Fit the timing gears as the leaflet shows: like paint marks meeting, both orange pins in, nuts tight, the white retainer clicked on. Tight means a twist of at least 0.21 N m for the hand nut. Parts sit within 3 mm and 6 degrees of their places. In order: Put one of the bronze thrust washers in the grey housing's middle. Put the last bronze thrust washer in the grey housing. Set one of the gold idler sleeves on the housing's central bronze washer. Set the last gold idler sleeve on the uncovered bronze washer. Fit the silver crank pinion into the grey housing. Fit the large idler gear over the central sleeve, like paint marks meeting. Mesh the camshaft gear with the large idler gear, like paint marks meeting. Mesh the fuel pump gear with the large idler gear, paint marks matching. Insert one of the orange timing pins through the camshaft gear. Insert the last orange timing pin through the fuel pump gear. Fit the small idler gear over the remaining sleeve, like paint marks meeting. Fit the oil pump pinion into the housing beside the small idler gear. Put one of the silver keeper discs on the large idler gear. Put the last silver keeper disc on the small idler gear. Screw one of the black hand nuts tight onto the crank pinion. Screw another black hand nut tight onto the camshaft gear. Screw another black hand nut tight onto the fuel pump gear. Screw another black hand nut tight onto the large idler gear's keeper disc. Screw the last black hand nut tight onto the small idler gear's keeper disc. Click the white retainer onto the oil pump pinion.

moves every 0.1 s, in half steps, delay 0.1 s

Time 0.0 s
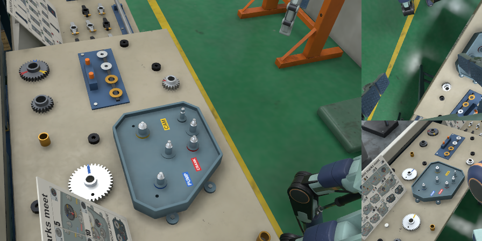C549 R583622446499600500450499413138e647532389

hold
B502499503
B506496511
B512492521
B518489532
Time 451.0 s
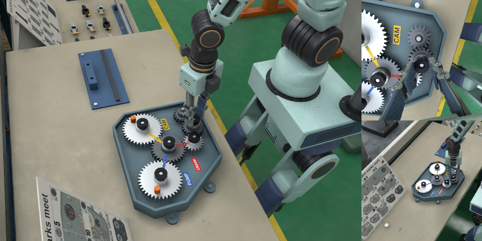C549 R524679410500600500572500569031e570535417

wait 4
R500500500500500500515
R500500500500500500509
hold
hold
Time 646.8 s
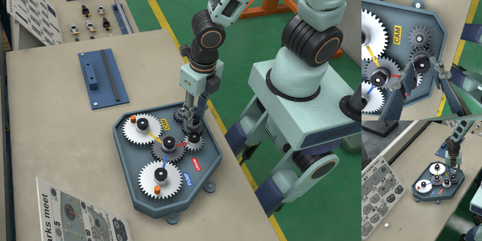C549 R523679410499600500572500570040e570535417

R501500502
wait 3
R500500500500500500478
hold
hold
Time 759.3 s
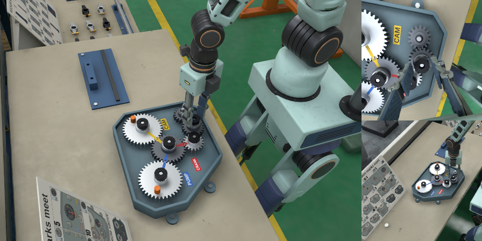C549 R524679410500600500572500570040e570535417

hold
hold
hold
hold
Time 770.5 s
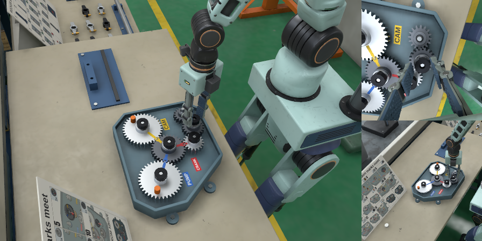C549 R523679410499600500572501570040e570535417

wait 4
R501500502500500500478
hold
hold
hold
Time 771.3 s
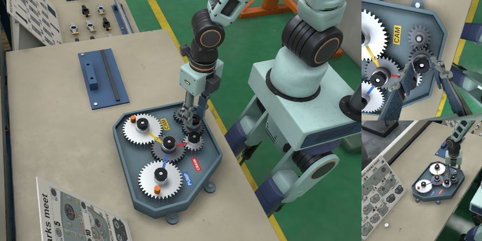C549 R524679410500600500572501570035e570535417

hold
hold
hold
hold
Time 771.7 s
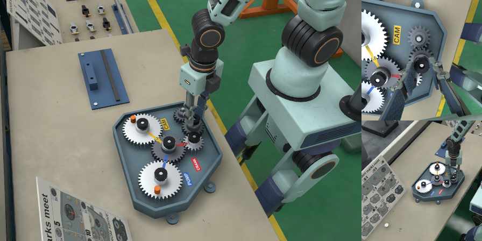C549 R524679410500600500572501570031e570535417

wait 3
R499500498500500500515
R499500498500500500509
hold
hold
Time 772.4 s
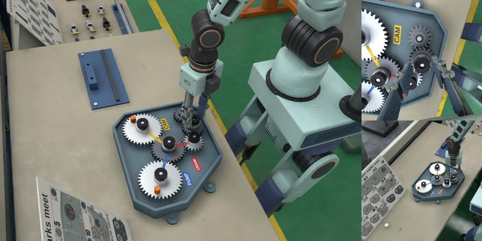C549 R523679410500600500572501570043e570535417

hold
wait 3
R500500500500500500478
hold
hold
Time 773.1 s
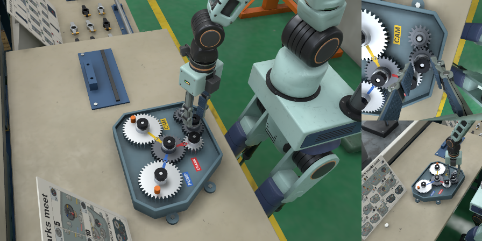C549 R524679410500600500572501570036e570535417

hold
hold
hold
hold
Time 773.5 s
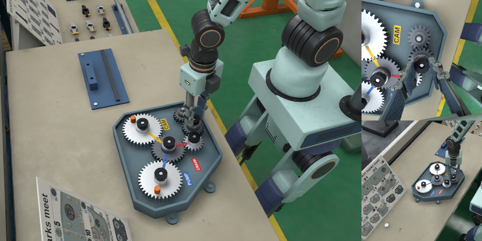C549 R524679410500600500572500570031e569535417

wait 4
R500500500500500500514
R500500500500500500509
hold
R500500500
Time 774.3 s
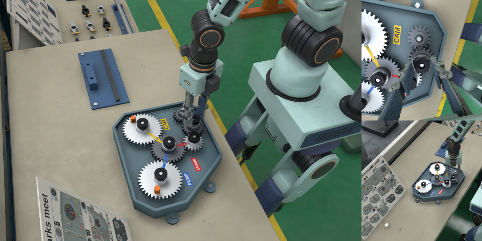C549 R524679410500600500572500570041e569535417

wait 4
R500500500500500500478
hold
hold
hold
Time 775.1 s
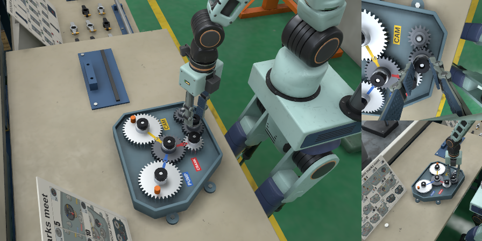C549 R524679410500600500572500570032e569535417

hold
hold
hold
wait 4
R499498498501500502514
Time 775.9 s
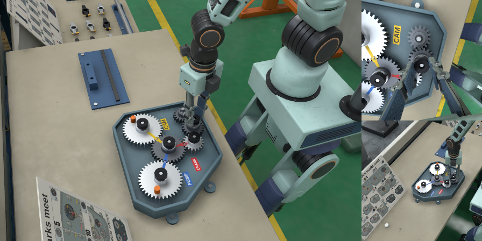C549 R524679410500600500572500570031e569535417

R499498498501500502509
R500500500
hold
hold
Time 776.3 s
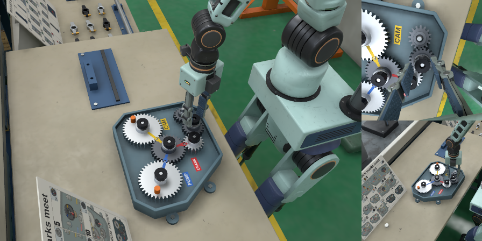C549 R523679410499600500572500570040e570535417

hold
hold
hold
R500500500500500500478
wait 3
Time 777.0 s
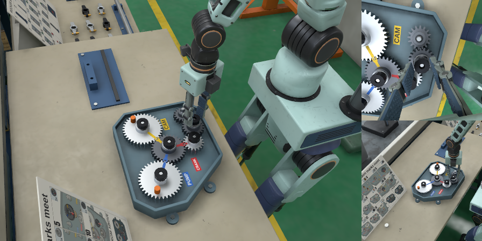C549 R524679410499600500572500570033e570535417

hold
hold
hold
hold
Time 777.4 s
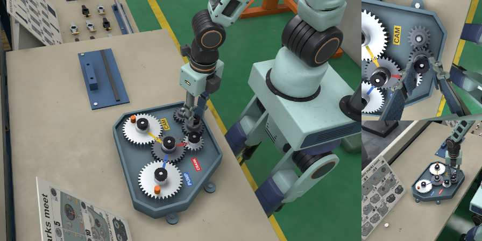C549 R524679410499600500572500570031e570535417

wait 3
R499500498500500500515
R499500498500500500509
R500500500
hold
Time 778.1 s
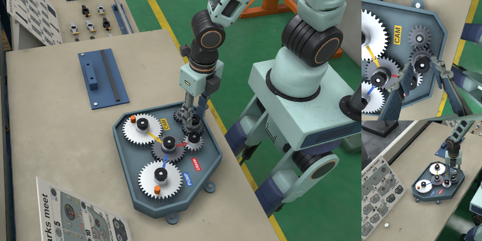C549 R523679410499600500572500570040e570535417

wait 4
R500500500500500500478
hold
hold
hold
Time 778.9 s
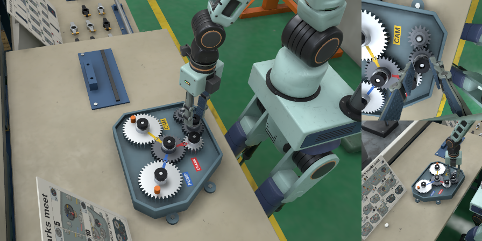C549 R524679410499600500572500570032e570535417

hold
hold
hold
hold
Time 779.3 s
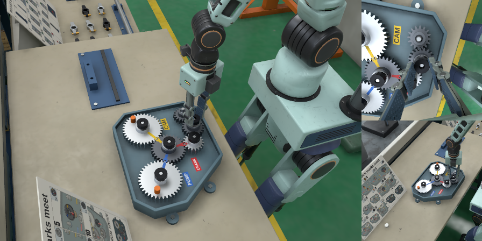C549 R524679410499600500572500570031e570535417

hold
hold
hold
R499500498500500500514
R499500498500500500509
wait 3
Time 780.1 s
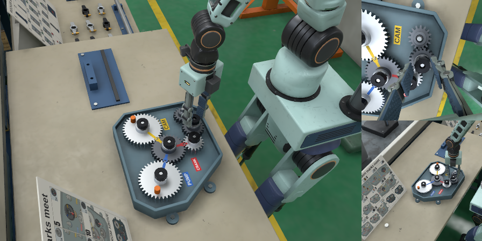C549 R523679410499600501572500570040e570535417

hold
hold
hold
R501500502500500500478
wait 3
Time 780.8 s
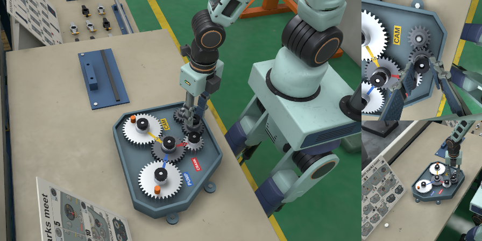C549 R524679410499600500572500570032e570535417

hold
hold
hold
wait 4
R499500498500500500515
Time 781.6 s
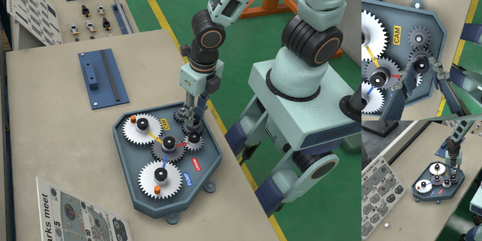C549 R524679410499600500572500570031e570535417

R499500498500500500509
hold
hold
hold
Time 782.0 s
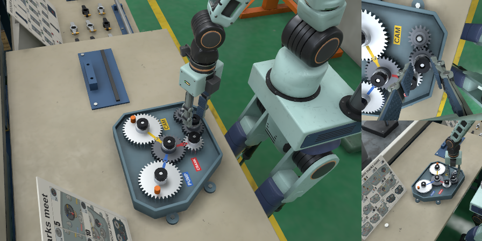C549 R524679410499600500572500570040e570535417

hold
hold
hold
R501500502500500500478
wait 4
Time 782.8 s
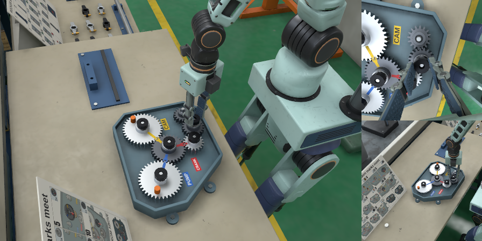C549 R524679410499600501572500570032e570535417

hold
hold
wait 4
R499500498500500500514
R499500498500500500509
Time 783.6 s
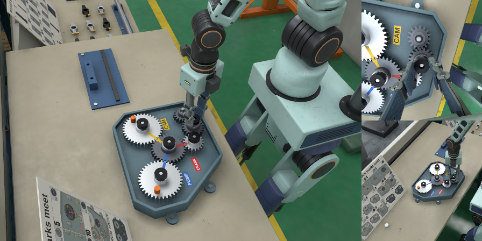C549 R524679410499600500572500570031e570535417

R500500500
hold
hold
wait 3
R500500500500500500478
